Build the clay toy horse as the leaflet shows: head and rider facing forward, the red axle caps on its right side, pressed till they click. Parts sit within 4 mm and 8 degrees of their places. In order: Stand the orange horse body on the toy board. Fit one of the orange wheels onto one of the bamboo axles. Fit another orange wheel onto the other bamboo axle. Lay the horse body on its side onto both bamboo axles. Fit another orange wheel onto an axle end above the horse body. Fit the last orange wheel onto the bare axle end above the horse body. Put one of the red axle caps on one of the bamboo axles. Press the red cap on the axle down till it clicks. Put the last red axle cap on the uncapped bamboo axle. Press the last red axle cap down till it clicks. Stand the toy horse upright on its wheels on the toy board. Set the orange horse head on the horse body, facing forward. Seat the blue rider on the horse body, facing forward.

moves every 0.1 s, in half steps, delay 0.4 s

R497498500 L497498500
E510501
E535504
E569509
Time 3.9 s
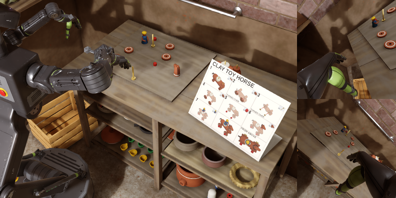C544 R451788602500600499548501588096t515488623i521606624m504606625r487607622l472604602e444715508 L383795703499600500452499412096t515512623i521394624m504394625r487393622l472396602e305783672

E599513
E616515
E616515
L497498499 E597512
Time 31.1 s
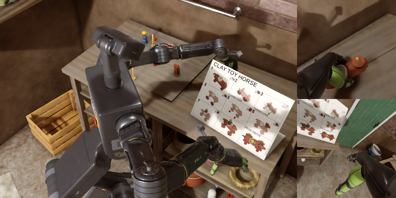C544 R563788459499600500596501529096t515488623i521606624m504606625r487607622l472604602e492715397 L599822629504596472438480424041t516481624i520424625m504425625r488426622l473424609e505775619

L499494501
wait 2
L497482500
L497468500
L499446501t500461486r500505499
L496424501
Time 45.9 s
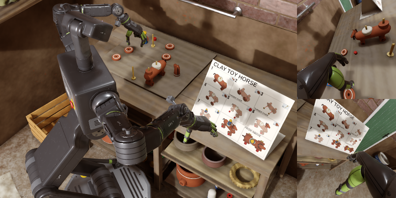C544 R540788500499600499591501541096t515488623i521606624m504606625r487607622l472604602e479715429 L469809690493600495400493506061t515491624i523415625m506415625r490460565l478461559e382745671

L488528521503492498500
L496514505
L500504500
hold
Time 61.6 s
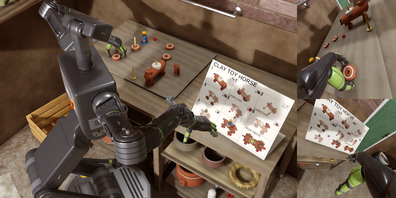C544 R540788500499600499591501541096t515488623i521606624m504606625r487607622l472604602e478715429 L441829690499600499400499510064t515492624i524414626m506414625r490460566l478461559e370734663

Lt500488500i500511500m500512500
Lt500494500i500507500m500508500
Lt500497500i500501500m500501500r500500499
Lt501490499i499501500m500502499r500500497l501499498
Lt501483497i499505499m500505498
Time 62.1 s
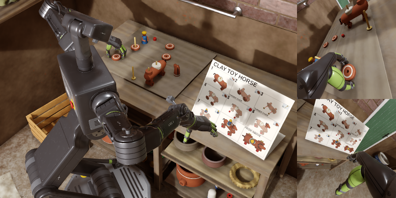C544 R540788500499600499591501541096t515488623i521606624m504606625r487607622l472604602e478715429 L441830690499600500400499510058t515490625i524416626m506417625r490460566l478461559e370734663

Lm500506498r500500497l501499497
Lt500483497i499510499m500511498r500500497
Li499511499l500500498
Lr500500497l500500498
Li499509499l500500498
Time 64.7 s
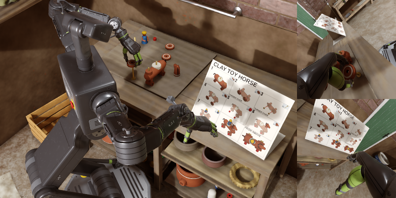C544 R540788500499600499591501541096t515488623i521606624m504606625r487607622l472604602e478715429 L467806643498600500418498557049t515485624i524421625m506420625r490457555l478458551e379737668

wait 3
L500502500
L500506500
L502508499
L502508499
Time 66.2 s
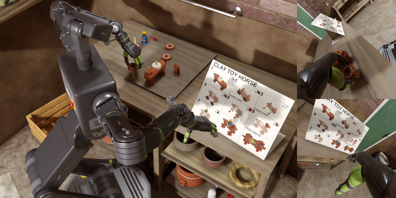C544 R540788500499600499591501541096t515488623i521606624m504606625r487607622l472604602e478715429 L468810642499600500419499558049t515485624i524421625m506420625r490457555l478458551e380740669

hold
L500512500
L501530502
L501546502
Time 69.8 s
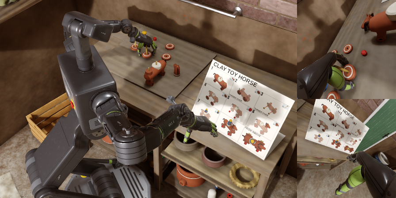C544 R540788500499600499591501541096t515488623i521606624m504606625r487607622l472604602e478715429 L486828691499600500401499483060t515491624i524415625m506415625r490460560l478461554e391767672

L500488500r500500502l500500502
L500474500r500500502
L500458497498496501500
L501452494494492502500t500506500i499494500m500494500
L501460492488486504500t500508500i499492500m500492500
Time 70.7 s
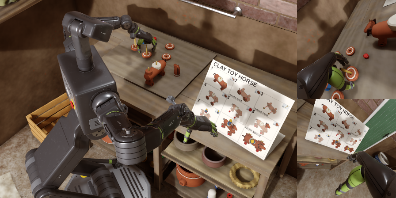C544 R540788500499600499591501541096t515488623i521606624m504606625r487607622l472604602e478715429 L486821691499600498402498480062t515492625i524414626m507414625r490460566l479461560e390764672

L502488482476472508500
L500488480476474508500
L499488481475474506500
L499488481475472506500
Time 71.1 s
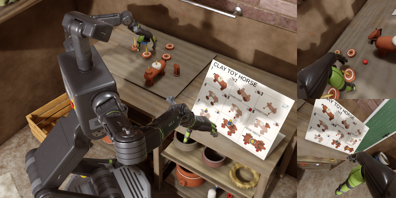C544 R540788500499600499591501541096t515488623i521606624m504606625r487607622l472604602e478715429 L486816687497598481407490464076t515499624i523408626m507408625r490460566l479461560e391764672

L499488481475472506500
L499488481475472506500
L499490481475472506500
L499490481475474506500
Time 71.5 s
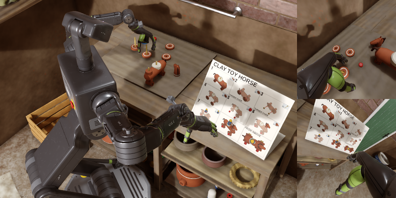C544 R540788500499600499591501541096t515488623i521606624m504606625r487607622l472604602e478715429 L486814682498593462418477448076t515499624i523407626m507408625r490460566l479461560e393765673

L498490480475474506500
L496488481475472506500
L496490481475472506500
L498492480475474506500
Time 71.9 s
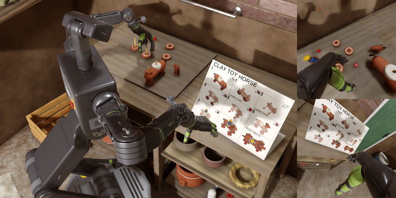C544 R540788500499600499591501541096t515488623i521606624m504606625r487607622l472604602e478715429 L486811678504584446432463437076t515499624i523407626m507408625r490460566l479461560e393765673

L499494478475474506500
L498498480475472506500
L498504480475472506500
L498508477475474506500
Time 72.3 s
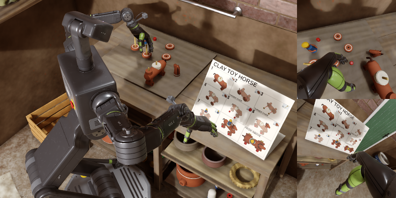C544 R540788500499600499591501541096t515488623i521606624m504606625r487607622l472604602e478715429 L486809673514572432448447433076t515499624i523407626m507408625r490460566l479461560e391764673

L498510477475474506500
L496510478476472508500
L496508478476472508500
L497510475475472506500
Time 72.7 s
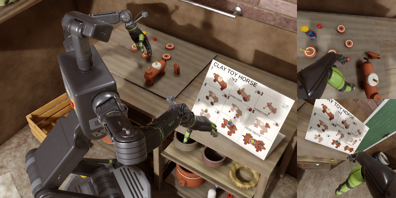C544 R540788500499600499591501541096t515488623i521606624m504606625r487607622l472604602e478715429 L486808668526559424465432435076t515499624i523407626m507408625r490460566l479461560e389762672

L497510475475472506500
L497508475476474505500
L497508475476474505500
L497510475475472506500
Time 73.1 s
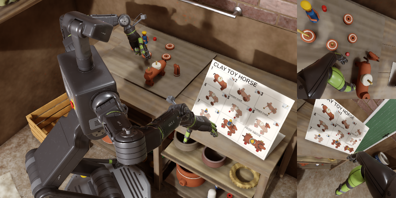C544 R540788500499600499591501541096t515488623i521606624m504606625r487607622l472604602e478715429 L486810663540546421482419444076t515499624i523407626m507408625r490460566l479461560e387760672

L497510475475472506500
L497508475475474506500
L497510475475474506500
L497510475476474505500
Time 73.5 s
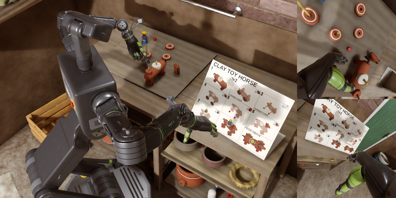C544 R540788500499600499591501541096t515488623i521606624m504606625r487607622l472604602e478715429 L486812657555534423496410457076t515499624i523407626m507408625r490460566l479461560e385755672

L498508477479476505500
L497506482484480505500
L499502488488488504500
L501500494494494502500
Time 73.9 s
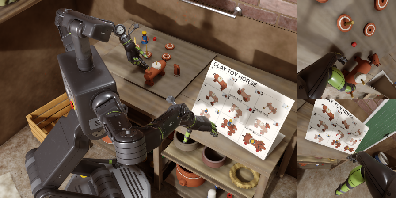C544 R540788500499600499591501541096t515488623i521606624m504606625r487607622l472604602e478715429 L486814652569522431508403476076t515499624i523407626m507408625r490460566l479461560e383752671

hold
hold
hold
hold
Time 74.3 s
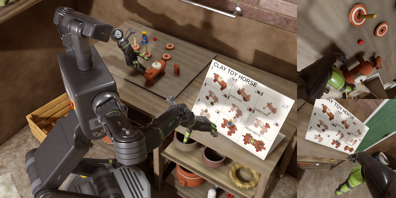C544 R540788500499600499591501541096t515488623i521606624m504606625r487607622l472604602e478715429 L485815648578517440513401490076t515499624i523407626m507408625r490460566l479461560e382750671

L506500495
L515502489
L525504480
L535506473
L541506471
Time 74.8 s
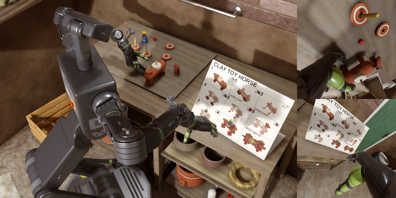C544 R540788500499600499591501541096t515488623i521606624m504606625r487607622l472604602e478715429 L486815648579516441514401491076t515499624i523407626m507408625r490460566l479461560e382750671

L540506474
L529504479
L518502487
L507500493
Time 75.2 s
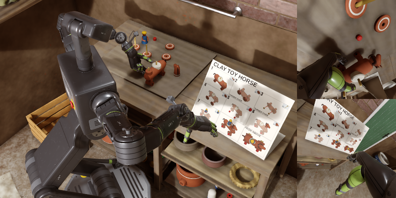C544 R540788500499600499591501541096t515488623i521606624m504606625r487607622l472604602e478715429 L492816643579516440514401491076t515499624i523407626m507408625r490460566l479461560e385759671

hold
hold
Lt500496500i500504500m500505500
hold
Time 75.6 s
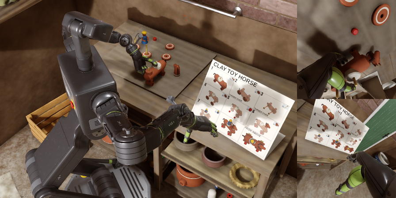C544 R540788500499600499591501541096t515488623i521606624m504606625r487607622l472604602e478715429 L497817639579516440514401491076t515499624i523407626m507408625r490460566l479461560e389768671

Lt500496500i500504500
Lt500497500i500501500
Lt501491500i500503500m500504500r500499498l500500498
Lt500497500i500501500m500502500r500500499l501500500
Lt500501500m500499500r500500501
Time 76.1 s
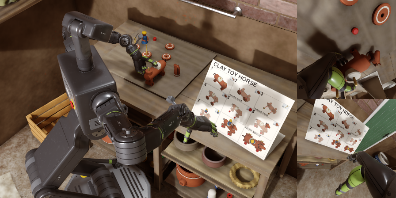C544 R540788500499600499591501541096t515488623i521606624m504606625r487607622l472604602e478715429 L497817639579516441514401491070t515496624i523410626m506411625r490460566l479461560e389769671

Lt500504500m500498500r500500501l500500501
hold
Lt500501500
hold
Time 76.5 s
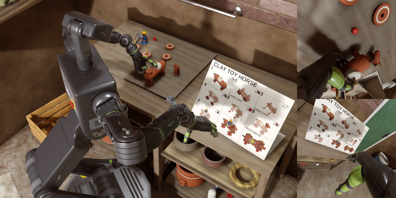C544 R540788500499600499591501541096t515488623i521606624m504606625r487607622l472604602e478715429 L497817639579516441514401491063t515491625i523413626m506414625r490460565l479461559e389769671

hold
Lt500489500i500511500m500512500
hold
Lt500489500i500511500m500512500
Lt500501500m500502500
Lt501486498i500506499m500507498r500500499l501500499
Lt502470494i499513497m499513496r500500497l501500497
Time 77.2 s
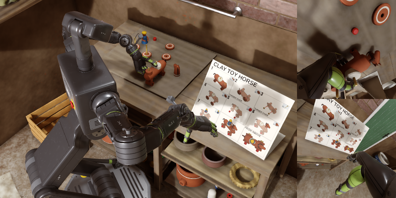C544 R540788500499600499591501541096t515488623i521606624m504606625r487607622l472604602e478715429 L497817639579516441514401491057t515490625i523418626m506418625r490460566l478461560e389769671

Lt503458489i498519496m499519494
Lr500500497l501500497
Lt504458488i498522495m499521493r500500497l501500497
Lt504459488
Lr500500497l500500498
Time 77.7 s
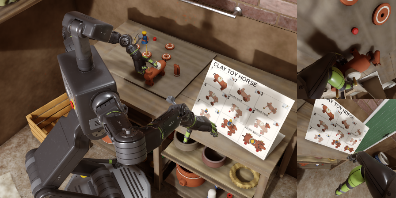C544 R540788500499600499591501541096t515488623i521606624m504606625r487607622l472604602e478715429 L497817639579516441513401491051t515488624i524422625m506422625r490460564l479461558e389769671

Lr500500497l500500498
hold
Lr500499498l500499498
L500498500
L500490500
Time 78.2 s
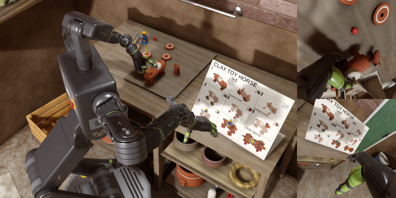C544 R540788500499600499591501541096t515488623i521606624m504606625r487607622l472604602e478715429 L498817639579516440513401492050t515487624i524423625m506422625r490460560l479461555e389769671

L500476500r499499499l500499499
L501458504503502500500
L500446507506504498500
L494454512512510499500t503460488m500522493r500499499l500499499
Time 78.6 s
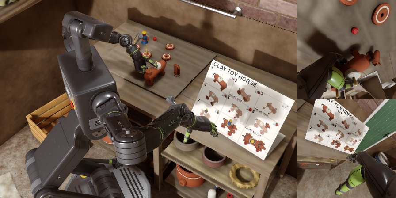C544 R540788500499600499591501541096t515488623i521606624m504606625r487607622l472604602e478715429 L498817639579516441513401492050t515487624i524422625m506422625r490459558l479460552e389769671

L489468523520516500500
L487480529527520500500
L485488533530522501500
L483490532528522502500
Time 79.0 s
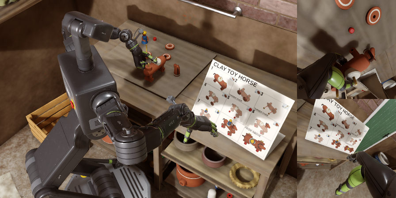C544 R540788500499600499591501541096t515488623i521606624m504606625r487607622l472604602e478715429 L497809640577518439513402488050t515487624i523422625m506422625r490459557l478459551e389765671

L485490531528522502500
L485490531530522501500
L485490531530522501500
L484490529528522502500
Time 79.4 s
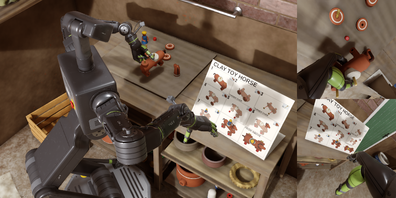C544 R540788500499600499591501541096t515488623i521606624m504606625r487607622l472604602e478715429 L494807647567531433511406467050t515487624i524422625m507422625r490458556l478458551e388762672

L484488529528522502500
L485488531530522501500
L484490529530522501500
L484490529528522502500
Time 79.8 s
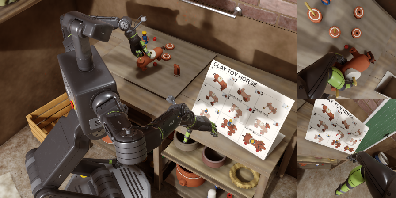C544 R540788500499600499591501541096t515488623i521606624m504606625r487607622l472604602e478715429 L490806654555547431504416446050t515487624i524422625m507422625r490458556l478458551e388759672

L484488529528522502500
L484490529530522501500
L483490527530522501500
L483490527528522502500
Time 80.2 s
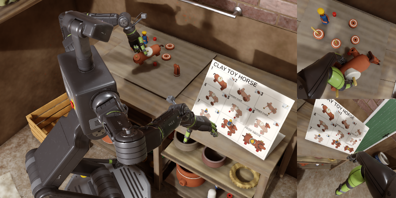C544 R540788500499600499591501541096t515488623i521606624m504606625r487607622l472604602e478715429 L486805660542562434493430429050t514487624i524422625m507422625r490458556l478458551e387757672

L483490527528522502500
L484490526530522501500
L484490526530522501500
L483488527530522501500
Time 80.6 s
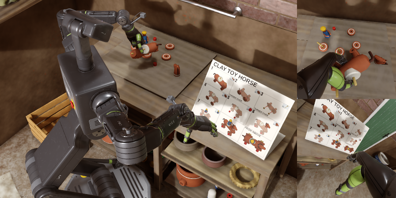C544 R540788500499600499591501541096t515488623i521606624m504606625r487607622l472604602e478715429 L482804667531576443480447418050t514487624i524422625m507422625r490458556l478458551e385754672

L483490527528522502500
L482490526530524503500
L483490524530522501500
L484490526530522501500
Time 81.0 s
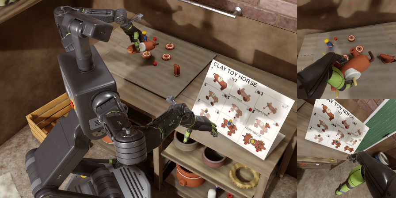C544 R540788500499600499591501541096t515488623i521606624m504606625r487607622l472604602e478715429 L478804674521588457466465413050t514487624i524422625m507422625r490458556l478458551e383749671

L483490524528522502500
L482490526528522502500
L482490526530522501500
L482490526530522501500t505459488r500499499
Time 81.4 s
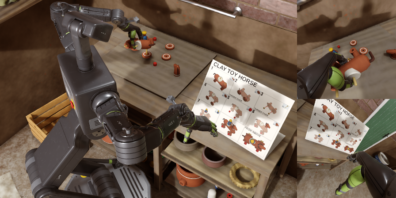C544 R540788500499600499591501541096t515488623i521606624m504606625r487607622l472604602e478715429 L474803681514596474451484414050t514487624i524422625m507422625r490458556l478458551e379741669

L483492524527522500500
L485500521523518501500
L489506515518514502500
L493510507512508499500
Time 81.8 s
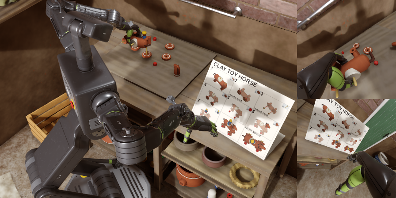C544 R540788500499600499591501541096t515488623i521606624m504606625r487607622l472604602e478715429 L470802688510599494436502423050t514487624i524423625m507422625r490458556l478458551e376734666

L497508502
L502504499503500500500
L502498499
L500494497500500500500
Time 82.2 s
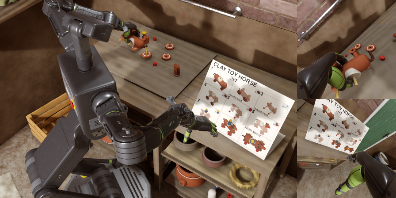C544 R540788500499600499591501541096t515488623i521606624m504606625r487607622l472604602e478715429 L467804693509599508427512433050t516487625i524423625m507423625r490457555l478458550e374729664

hold
hold
hold
L500496500
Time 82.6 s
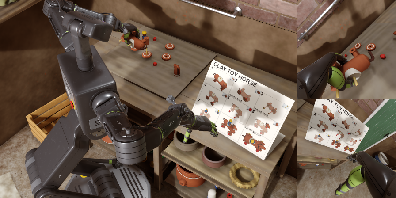C544 R540788500499600499591501541096t515488623i521606624m504606625r487607622l472604602e478715429 L467806693510599510427514433050t516487625i524423625m507423625r490457555l478458550e374730665

L498498501497502500500
L498500501497504500500
L500502500
L500504497
L500504497
L500504497
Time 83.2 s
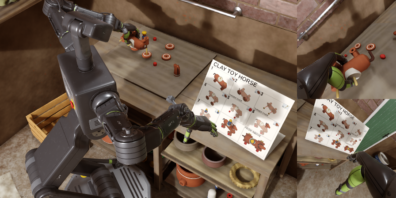C544 R540788500499600499591501541096t515488623i521606624m504606625r487607622l472604602e478715429 L467806693510599508426513434050t516487625i524423625m507423625r490457555l478458550e374730664

L500504497
L500504497
L500502497
L502500499
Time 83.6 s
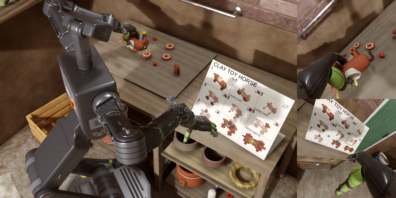C544 R540788500499600499591501541096t515488623i521606624m504606625r487607622l472604602e478715429 L466808693510599508425513435050t516487625i524423625m507423625r490457555l478458550e374731665

L500496500500500500500t502459488
hold
hold
L500494497
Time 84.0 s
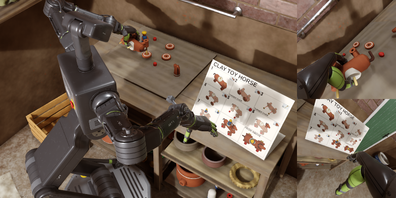C544 R540788500499600499591501541096t515488623i521606624m504606625r487607622l472604602e478715429 L466810693510599508425513435050t516487625i524423625m507423625r490457555l478458550e375732665

L500500497
L500510497
L502522499
L502532499
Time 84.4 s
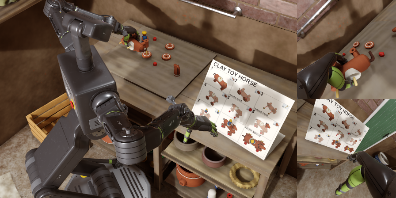C544 R540788500499600499591501541096t515488623i521606624m504606625r487607622l472604602e478715429 L466810693510599507425512435050t515487625i524423625m507423625r490457555l478458550e375732665

L502536496
L500534497
L500528497502500499500
L498518497504500495500
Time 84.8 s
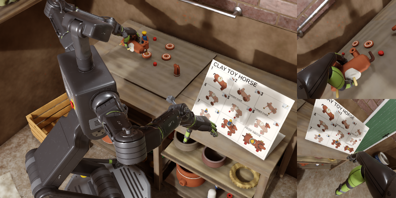C544 R540788500499600499591501541096t515488623i521606624m504606625r487607622l472604602e478715429 L466814693510599508425512435050t515487625i524423625m507423625r490457555l478458550e375734666

L494512495509500489500
L489510491517500483500
L489508488519500482500
L493504490514500485500
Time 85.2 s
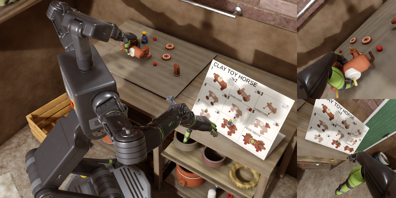C544 R540788500499600499591501541096t515488623i521606624m504606625r487607622l472604602e478715429 L467822693510599508425513435050t515487625i524423625m507423625r490457555l478458550e377739668

L498504494507500490500t501478496i499511498m499511497
L500500497504500495500t500499500i500500501m500501500
Lt500502500i500498500m500498500
Lt500503500i500495500m500495500
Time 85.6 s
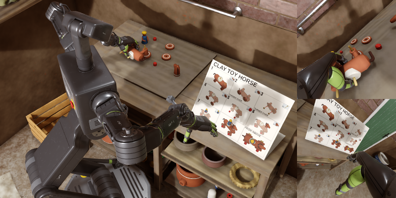C544 R540788500499600499591501541096t515488623i521606624m504606625r487607622l472604602e478715429 L465825692521596518428528437050t515487625i524423625m507423625r490457555l478458550e376741667

Lt500508499i500489499m500489500r500501502l500501501
Lr500502506l501502505
Lt500504500i500495500m500495500r500501504l500501504
Lt500499500r500503504l501502504
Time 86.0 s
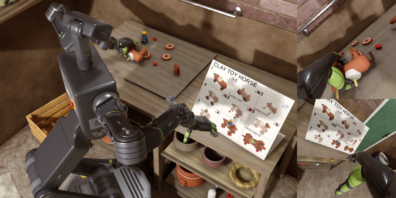C544 R540788500499600499591501541096t515488623i521606624m504606625r487607622l472604602e478715429 L465826691526594521429534438054t515491625i524422626m507422625r490457555l478458550e376742667

Lt500497501r500501505l500501504
Ll501501504
Lt500498500
Lr500500502
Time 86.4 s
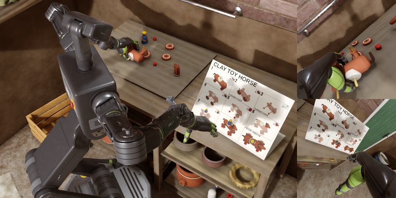C544 R540788500499600499591501541096t515488623i521606624m504606625r487607622l472604602e478715429 L465826691526594521429534438071t515498624i524412625m507412625r490459560l478460554e376742667

Ll500500501
L499494498r500500501
L496484495
L494468495500498500500
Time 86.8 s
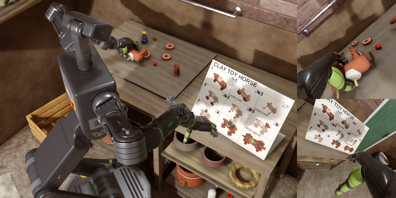C544 R540788500499600499591501541096t515488623i521606624m504606625r487607622l472604602e478715429 L465826691526594521429533438067t515494624i524412625m507412625r490460565l479461559e376742667

L491448491498496501500
L499438491497492502500t500499500i500501500m500501500
L515440494494488505500
L544452496490484507500
L575472498487478509500
